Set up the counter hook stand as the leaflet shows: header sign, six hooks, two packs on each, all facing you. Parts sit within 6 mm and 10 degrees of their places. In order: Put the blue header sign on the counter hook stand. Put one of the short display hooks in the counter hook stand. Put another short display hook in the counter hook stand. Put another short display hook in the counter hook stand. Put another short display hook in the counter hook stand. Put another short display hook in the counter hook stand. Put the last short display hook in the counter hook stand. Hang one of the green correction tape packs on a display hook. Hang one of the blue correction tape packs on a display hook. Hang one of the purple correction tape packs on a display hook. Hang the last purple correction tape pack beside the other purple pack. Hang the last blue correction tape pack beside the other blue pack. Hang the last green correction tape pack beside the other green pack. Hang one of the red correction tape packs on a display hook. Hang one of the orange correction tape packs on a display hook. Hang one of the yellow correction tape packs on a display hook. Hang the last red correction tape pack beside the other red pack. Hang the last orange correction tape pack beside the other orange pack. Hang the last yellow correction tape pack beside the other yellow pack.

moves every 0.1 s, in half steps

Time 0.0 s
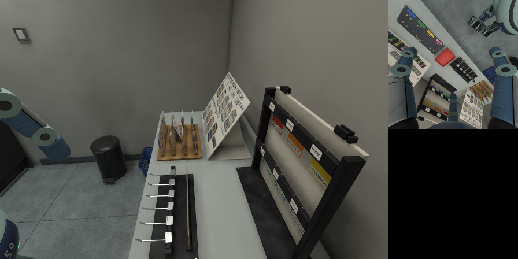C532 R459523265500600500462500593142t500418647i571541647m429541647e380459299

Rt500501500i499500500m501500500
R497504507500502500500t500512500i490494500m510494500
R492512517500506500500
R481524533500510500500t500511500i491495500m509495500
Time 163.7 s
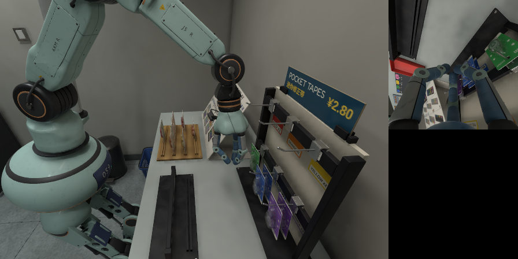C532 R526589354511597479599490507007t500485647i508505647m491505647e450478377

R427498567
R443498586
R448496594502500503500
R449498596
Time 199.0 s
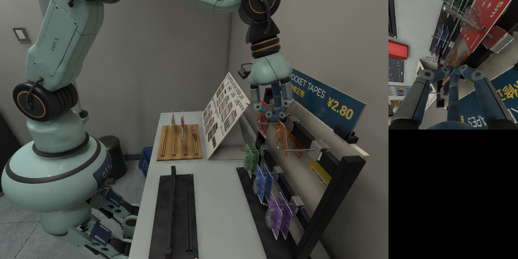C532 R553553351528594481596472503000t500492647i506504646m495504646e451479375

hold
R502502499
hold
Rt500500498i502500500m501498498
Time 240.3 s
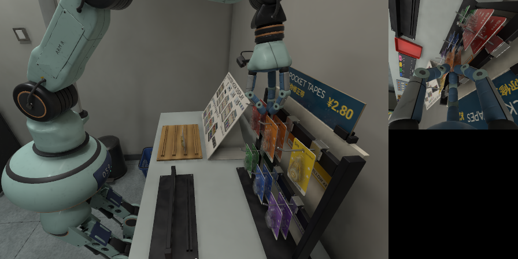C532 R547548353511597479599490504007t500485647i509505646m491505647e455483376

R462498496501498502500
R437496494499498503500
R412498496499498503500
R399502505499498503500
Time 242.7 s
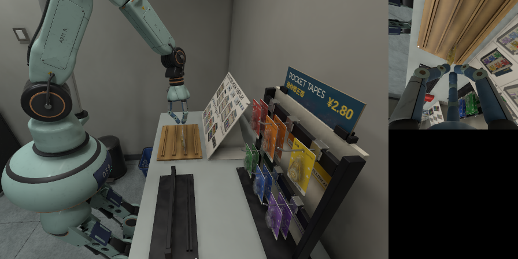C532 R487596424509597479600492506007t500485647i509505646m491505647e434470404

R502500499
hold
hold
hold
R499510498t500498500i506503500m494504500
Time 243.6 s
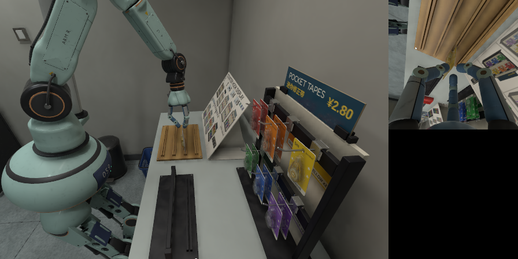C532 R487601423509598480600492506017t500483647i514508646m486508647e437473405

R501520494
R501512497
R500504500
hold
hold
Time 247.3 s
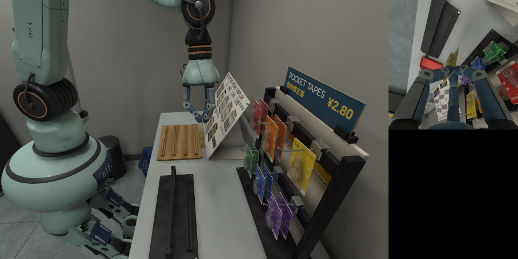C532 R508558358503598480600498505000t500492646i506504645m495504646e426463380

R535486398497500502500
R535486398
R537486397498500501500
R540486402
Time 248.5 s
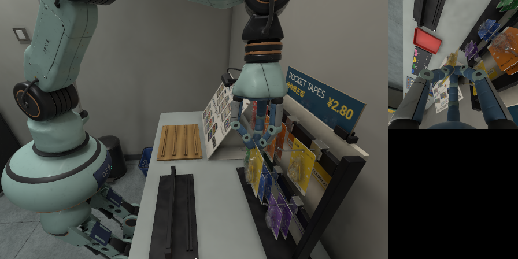C532 R532553323501598479600500505000t500492646i506504645m495504646e450480365

hold
R513496501499500503500
R525490503499500506500
R536488505499500506500
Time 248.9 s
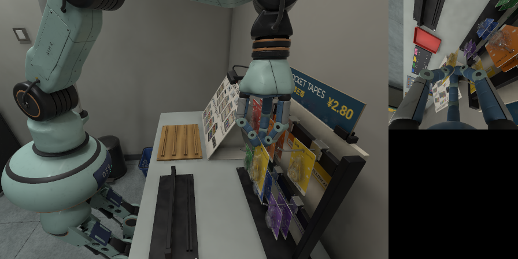C532 R535551324498598479600503505000t500492646i506504645m495504646e453483365

R541488505499502506500
R533496503499502506500
R522506501
R515510502501500497500
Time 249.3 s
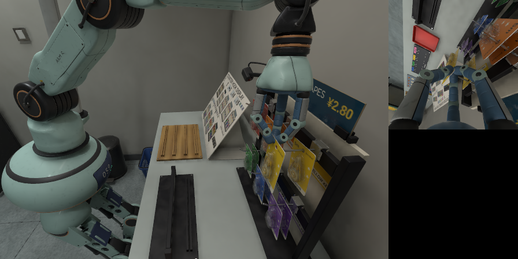C532 R542551324496598478600505504000t500492646i506504645m495504646e461492363

R515510502
R515508502500500496500
R517510501500500493500
R517508501502500492500
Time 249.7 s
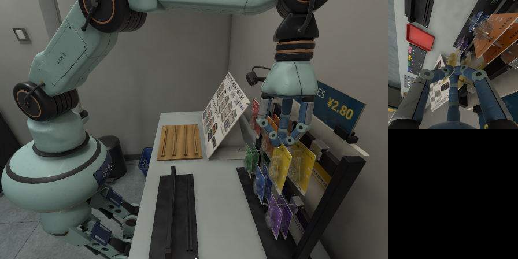C532 R545553325500598479600501504000t500492646i506504645m495504646e463494363

R514504500501500490500
R514502500500500488500
R514500503501500487500
R514500503503500489500
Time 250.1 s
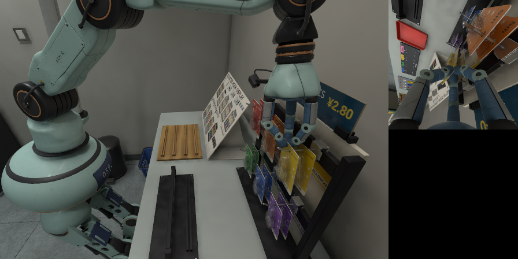C532 R548553325507598479600494503000t500492646i506504645m495504646e461492363

R512502500501500490500
hold
hold
hold
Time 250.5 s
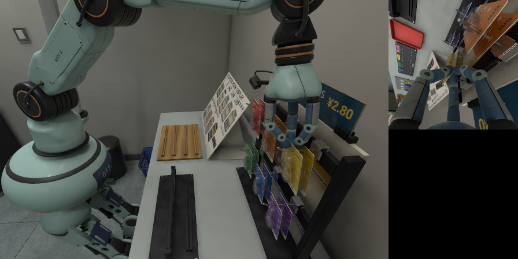C532 R550554325511597480599490503000t500492646i506504645m495504646e461491363

Rt500495499i503501501m496501501
hold
Rt500495499
Rt500494499i501500501
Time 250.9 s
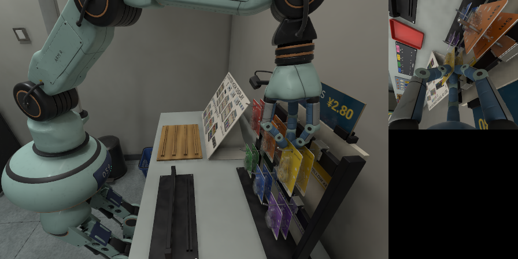C532 R550554325511597480599490503006t500487645i509505646m492505647e461491363

Rt500497501
Rt500499501
hold
hold
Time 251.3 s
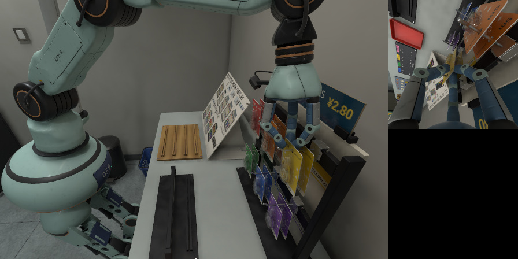C532 R550554325511597480599490503007t500485646i509505647m491505647e461491363

hold
hold
hold
hold
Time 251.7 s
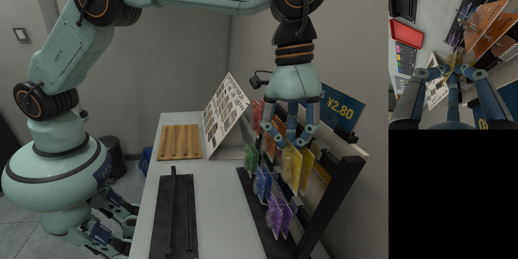C532 R550554325511597480599490503007t500485646i509505647m491505647e461491363

hold
hold
hold
R500490504
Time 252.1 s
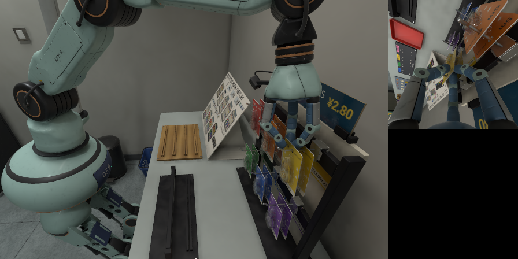C532 R550553325511597480599490503007t500485646i509505647m491505647e461491363

R500480507
R499476510
R498478508
R499486506
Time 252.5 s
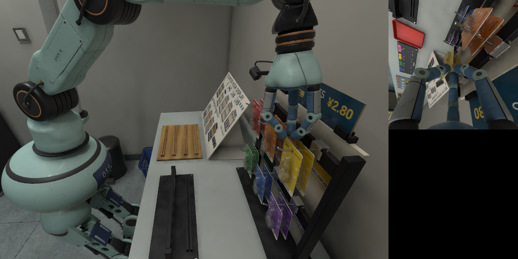C532 R550549327511597480599489503007t500485646i509505647m491505647e460490364

R497494502
R483494499
R470492498
R466492498
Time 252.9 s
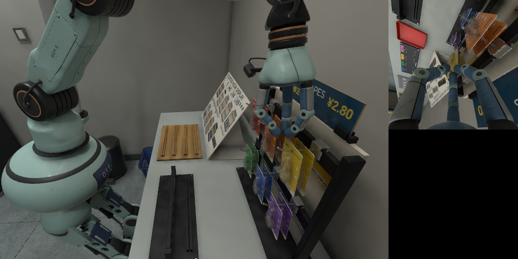C532 R545547327511597480599489503007t500485646i509505647m491505647e457486365

R472494496
R485496498
hold
hold
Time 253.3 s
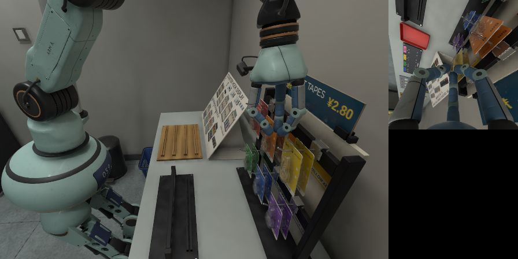C532 R542547327511597480599489503007t500485646i509505647m491505647e453483366

R494500499501496502500t500496501i507504500m493504500
R485500498501490502500t500484501i518510500m482510500
R473500498501482502500t500477501i527516500m473516500
R463500497501474502500t500473500i532519500m468518500
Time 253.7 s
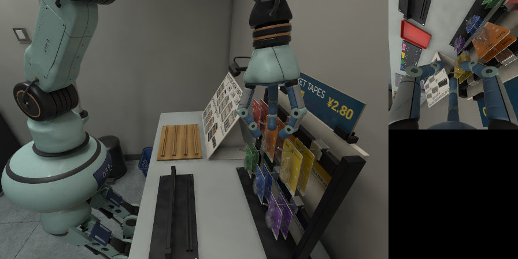C532 R538547326512598481599491513047t500468647i527515647m473516647e450480366

R456502494503470501500t500475500
R454502494503466501500t500483499
R453502497501466502500t500491499
R453502501501466502500
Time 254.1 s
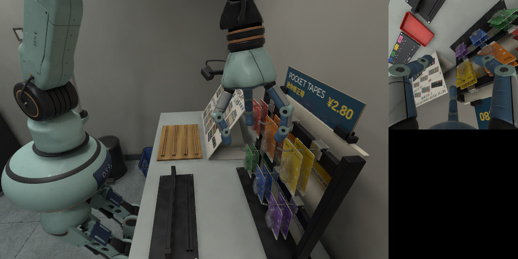C532 R528547326516598486592491538089t500447647i545526647m455526647e441473367

R455502507503466501500i501500500
R457502515503464501500
R462504522501466502500
R465506527500466500500
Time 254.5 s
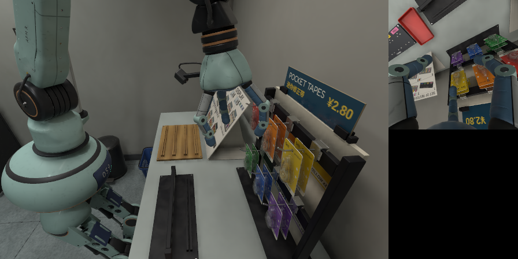C532 R519548330519598492579490560090t500447646i546526647m454526647e432467369

R464506530502466499500
R463504531502466499500
R464504532499466498500
R465506531499466498500
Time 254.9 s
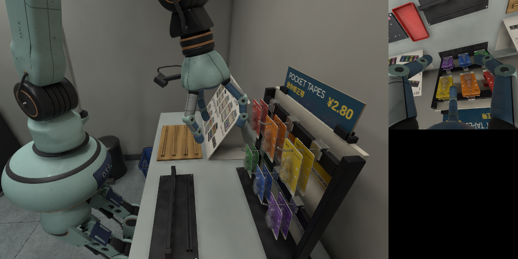C532 R512549337522598497560489579090t500447646i546526647m454526647e424463373

R469506529501468497500
R470504524501472497500
R477504519502478499500
R485502514500486500500
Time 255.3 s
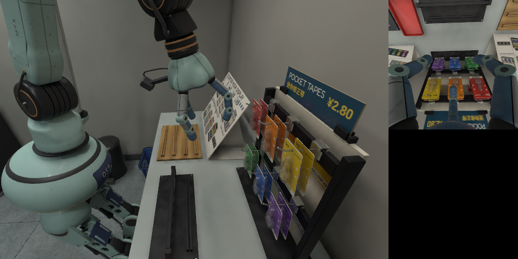C532 R506551342524597501544488589090t500447646i546526647m454526647e418461375

R494500506500494500500
hold
hold
hold
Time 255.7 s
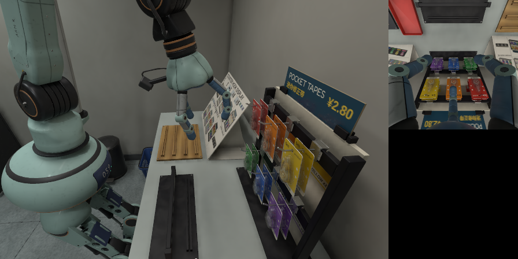C532 R506550343524597502543488590090t500447646i546526647m454526647e417460376

hold
hold
hold
hold
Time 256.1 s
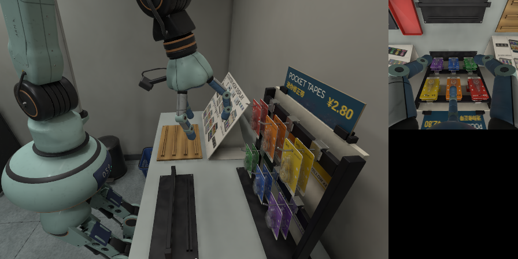C532 R506550343524597502543488590090t500447646i546526647m454526647e417460375

hold
hold
hold
hold
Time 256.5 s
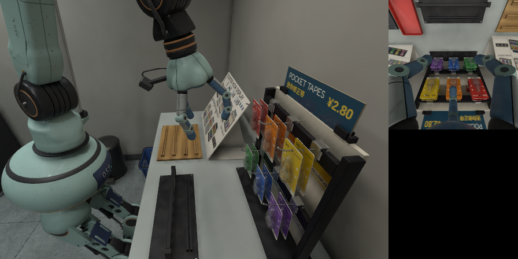C532 R506550343524597502543488590090t500447646i546526647m454526647e417460375

done
